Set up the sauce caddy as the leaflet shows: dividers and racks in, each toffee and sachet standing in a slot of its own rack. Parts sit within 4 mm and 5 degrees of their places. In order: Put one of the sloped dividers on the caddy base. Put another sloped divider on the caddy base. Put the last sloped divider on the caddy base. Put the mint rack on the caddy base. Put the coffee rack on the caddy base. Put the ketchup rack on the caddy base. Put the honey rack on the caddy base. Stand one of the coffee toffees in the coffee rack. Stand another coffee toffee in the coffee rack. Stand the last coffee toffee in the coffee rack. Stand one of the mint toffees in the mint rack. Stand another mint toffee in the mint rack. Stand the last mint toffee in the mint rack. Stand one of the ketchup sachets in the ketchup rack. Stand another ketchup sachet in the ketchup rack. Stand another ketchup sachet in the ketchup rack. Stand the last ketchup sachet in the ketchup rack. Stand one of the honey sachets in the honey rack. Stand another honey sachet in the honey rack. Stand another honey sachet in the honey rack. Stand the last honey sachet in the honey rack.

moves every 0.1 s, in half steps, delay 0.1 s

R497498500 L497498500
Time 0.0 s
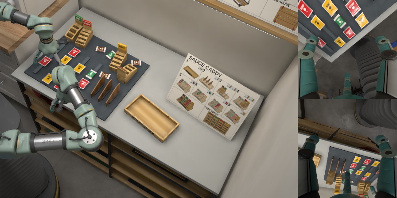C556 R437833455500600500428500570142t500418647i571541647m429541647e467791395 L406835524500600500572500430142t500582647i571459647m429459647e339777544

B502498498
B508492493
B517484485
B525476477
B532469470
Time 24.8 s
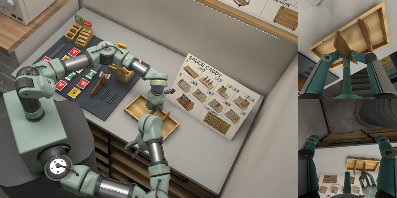C556 R523833403500600500459500591142t500418647i571541647m429541647e528791335 L537868478497600494575498434000t500510646i506495644m496496645e475802511

L500504500483498513500
L498504501489500509500
L497510500
L496516501
L496522501
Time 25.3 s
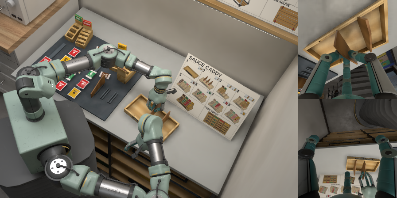C556 R523833403500600500459500591142t500418647i571541647m429541647e528791335 L538870478491599486576498435000t500510646i506495644m496496645e476804508

L496526501
L498528501
L496536501
L497538502501500502500
hold
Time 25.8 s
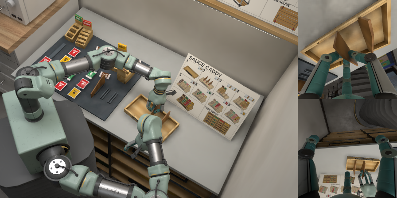C556 R523833402500600500459500591142t500418647i571541647m429541647e528791335 L538873478491599486576497435000t500510645i506495644m496495645e476806508

hold
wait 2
L496512501
L496506501
L496498501
L496492501
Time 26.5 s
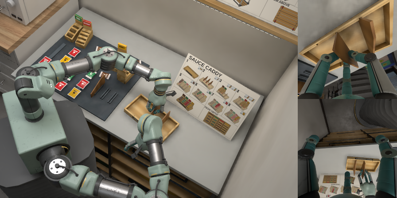C556 R523833403500600500459500591142t500418647i571541647m429541647e528791335 L538874478491599486576498435000t500510645i506495644m496495645e476806507

L494488502
hold
hold
L496492501
hold
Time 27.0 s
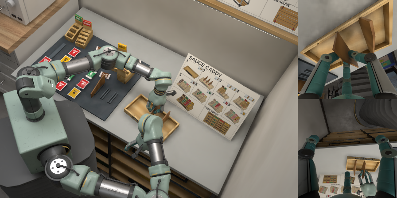C556 R523833403500600500459500591142t500418647i571541647m429541647e528791335 L538873478491599487576498435000t500510645i506495645m496495645e476805508

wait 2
L497496500
L497494500
L497492500
L498490501500500497500
hold
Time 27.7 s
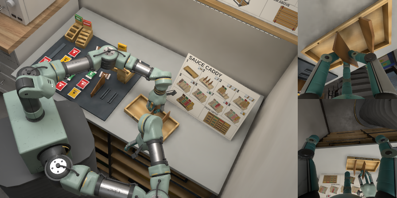C556 R523833403500600500459500591142t500418647i571541647m429541647e528791335 L538872478491599487576498435000t500510645i506495645m496495645e476805508

L497498502
L496508501
L496516501
L497522500
L497526500
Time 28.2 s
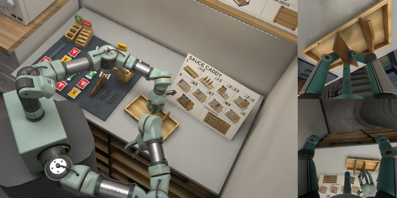C556 R523833403500600500459500591142t500418647i571541647m429541647e528791335 L538873478492599487576498435000t500510645i506495645m496495645e476806508

L496528498
L494530499
L496522501
hold
L497512502
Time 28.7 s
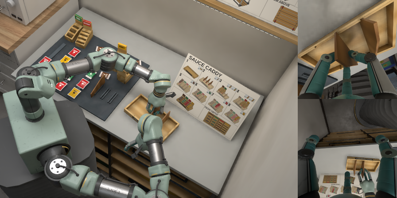C556 R523833402500600500459500591142t500418647i571541647m429541647e528791335 L538877478492599487576497435000t500510645i506495644m496496645e476808507

hold
hold
hold
L496494501
L496482501
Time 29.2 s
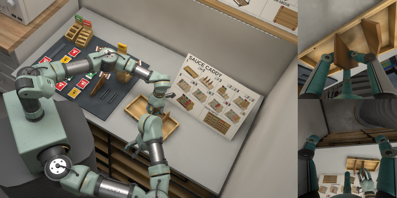C556 R523833402500600500459500591142t500418647i571541647m429541647e528791335 L538878478492599487576497435000t500509645i506496644m496496645e476809507

L497464502
L497448502
L496448501
L494462499
L496476498
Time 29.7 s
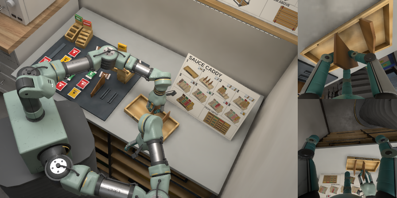C556 R523833403500600500459500591142t500418647i571541647m429541647e528791335 L538872478492599487576498435000t500510645i506495645m496495645e476804509

L497488500
hold
hold
L496502501496500505500
L497508502491500512500
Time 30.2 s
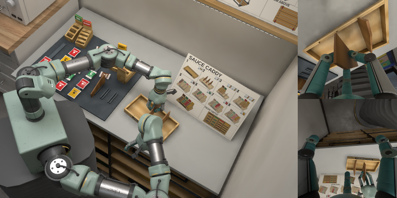C556 R523833403500600500459500591142t500418647i571541647m429541647e528791335 L538870478492599487576498435000t500510646i506495645m496495645e476803508

L498516504485502519500
L500520503482502522500
L498518501482502519500
L497512500487500513500
L496512501
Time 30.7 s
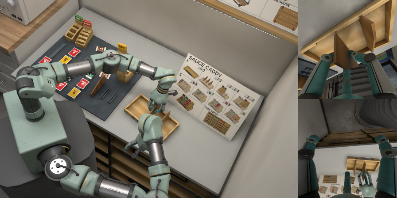C556 R523833403500600500459500591142t500418647i571541647m429541647e528791335 L538873478479595478575501434000t500510646i506495645m496495645e481806499

L494514499
L494520499
L494524499
L496528501
L493532501
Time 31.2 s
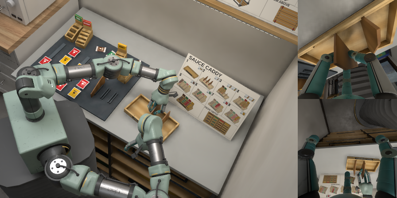C556 R523833403500600500459500591142t500418647i571541647m429541647e528791335 L538877478478594476575501434000t500510646i506495645m496495645e482809495

L494524502
L493520501
hold
L493510501
hold
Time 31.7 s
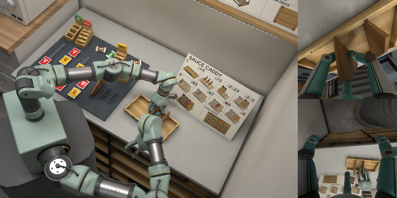C556 R523833402500600500459500591142t500418647i571541647m429541647e528791335 L538881478478594476575501434000t500509645i506495645m496495645e482811494

hold
hold
L494492502
L494482502
L494464502
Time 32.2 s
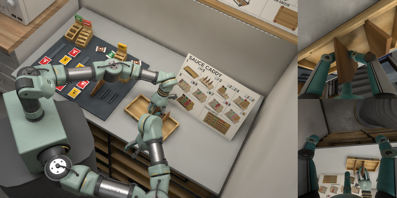C556 R523833403500600500459500591142t500418647i571541647m429541647e528791335 L538881478478594476575501434000t500509645i506496645m496496645e482811494

L493446501
L492448499
L492458499
L494476499
hold
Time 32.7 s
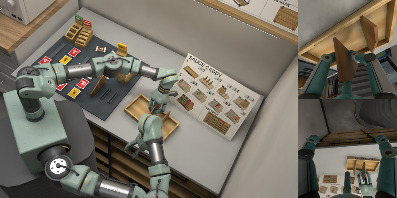C556 R523833403500600500459500591142t500418647i571541647m429541647e528791335 L538873478478595476575501434000t500510646i506495645m496495645e481806498

hold
hold
hold
L493496501
hold
L493500501
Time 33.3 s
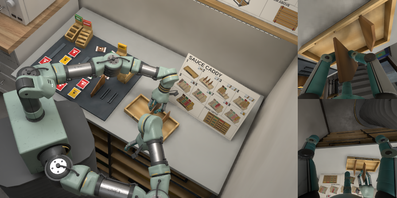C556 R523833403500600500459500591142t500418647i571541647m429541647e528791335 L538873478478594476575501434000t500510646i506495645m496495645e481805497

L493508501
L493520501
L493532501
L493536501
L493534501
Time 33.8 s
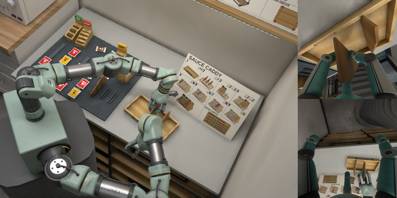C556 R523833403500600500459500591142t500418647i571541647m429541647e528791335 L538876479478594476575501434000t500510646i506495645m496495645e481808496

L493526501
hold
hold
L494502499
hold
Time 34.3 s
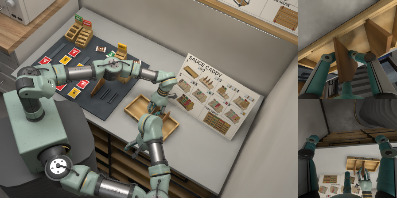C556 R523833403500600500459500591142t500418647i571541647m429541647e528791335 L538880479478594476575501434000t500510646i506495645m496495645e481810495

hold
hold
L493496501
hold
hold
hold
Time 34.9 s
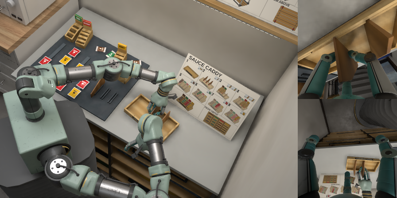C556 R523833403500600500459500591142t500418647i571541647m429541647e528791335 L538881479478594476575501434000t500510646i506495645m496495645e481810495

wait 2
L492496499
hold
L492496499
L492496499
hold
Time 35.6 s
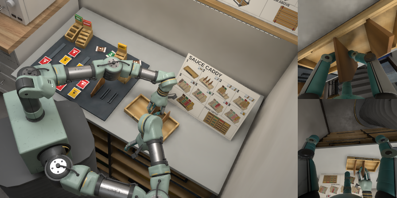C556 R523833403500600500459500591142t500418647i571541647m429541647e528791335 L538881479478594476575501434000t500510646i506495645m496495645e481810496

hold
hold
Lt500484491i482512486m519513485
Lt500494497i493504496m507505496
Lt500501500i501500500m499500500
Lt500502500i502499500m498499500
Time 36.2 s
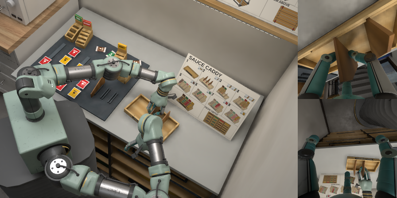C556 R523833403500600500459500591142t500418647i571541647m429541647e528791335 L538881478478594476575501434002t500511646i506495645m495495646e481810496

Lt500502499i502499499m498499499
Lt500503499i503498499m497498499
Li502499500
Lm498499500
L494496499i503499501m495499501
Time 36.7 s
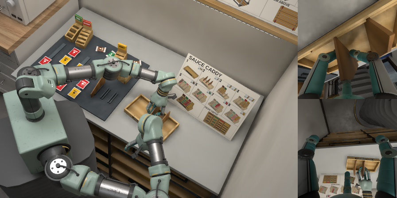C556 R523833403500600500459500591142t500418647i571541647m429541647e528791335 L538881478478594476575501434010t500515646i510493645m492492645e481810496

L494492499502500496500t500500501i503499501m495499501
L493488498508500491500t500501501i503499501
L490480497519502483500i502500501
L488474494530502474500i502500501e472480565
L487466493537502466500m499500500e467478566
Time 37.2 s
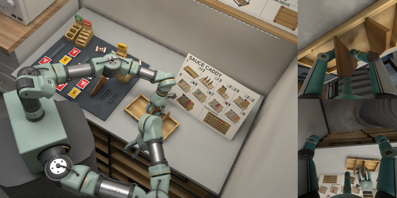C556 R523833403500600500459500591142t500418647i571541647m429541647e528791335 L537879478483597481575501434016t500516646i513492646m487491646e478808503

L487462490542500460500
L489460489541500461500
L490464487537500463500t500498500i499501500m501501500
L491474492528502474500t500495500i496502500m504503500
hold
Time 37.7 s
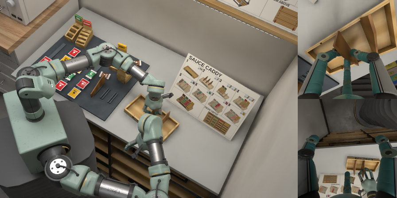C556 R523833403500600500459500591142t500418647i571541647m429541647e528791335 L536873477507599508575500434015t500515647i514492647m486492646e474803512

L494492499508500494500t500495500i496503500m504503500
Lt500499500i496503500m504503500
Li495503500m500501500
Lt500500499i495503499m499500499
Li494504499
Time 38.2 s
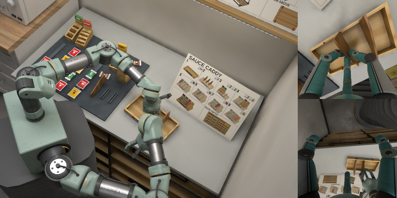C556 R523833403500600500459500591142t500418647i571541647m429541647e528791335 L536872477512599513575500434007t500513647i508494647m490494647e474802512

Lt500491496i492506494m510506495
Lt500482491i483511487m521512488
Lt500475485i476516478m528516479
L498498501t500476485i476516478
L501498502i475516477m525515479
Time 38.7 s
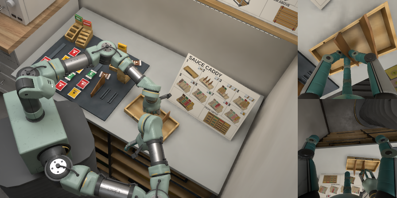C556 R523833403500600500459500591142t500418647i571541647m429541647e528791335 L536872477511599513575500434000t500511646i505496646m494496645e474802512

Lt500477486i475516478
hold
hold
L498494501496502501500
L498490504491502502500
L499486506486502505500
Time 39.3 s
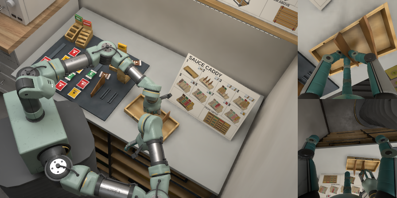C556 R523833403500600500459500591142t500418647i571541647m429541647e528791335 L536872477511599512574500433000t500511646i505496646m494496645e474802512

L499484506485502507500
L498486504485500507500
L498490501489500506500
hold
L497496500
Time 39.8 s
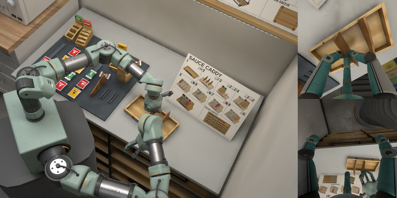C556 R523833403500600500459500591142t500418647i571541647m429541647e528791335 L537870478507600503574497433000t500511646i505496646m494496645e473802513

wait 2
L497496502
L497496502498500501500
hold
L497496502497498502500
L498500504495498504500
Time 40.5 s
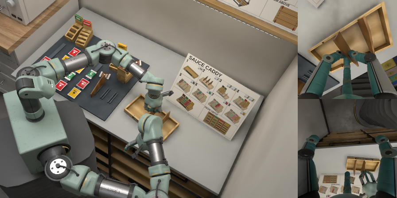C556 R523833403500600500459500591142t500418647i571541647m429541647e528791335 L537870478506600502574497433000t500511646i505496646m494496645e473802513

L498504504494500505500
L501512504494500505500
L501518504494500505500
L500522503
L500522503497500502500
